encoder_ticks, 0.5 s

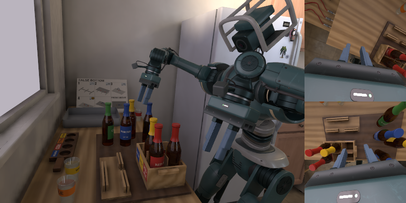R joints 116 42 -102 111 -85 78 58, 470 -136 1093, 31 8 -95, 19 -98 -2, 52. L joints 98 78 -80 126 -95 93 59, 404 330 1084, 34 5 -94, 20 -98 1, 30. Torso joints 415. Base. Camera 670 688 1291, -28 -93 -23, -96 27 6
3364,2524,887,3313,1077,2930,2707,52,3167,2936,1136,3487,971,3103,2721,30,415,0,0,2048

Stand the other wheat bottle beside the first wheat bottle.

3390,2720,836,3320,1028,2971,2706,53,3169,2935,1137,3486,972,3105,2722,30,414,0,0,2048
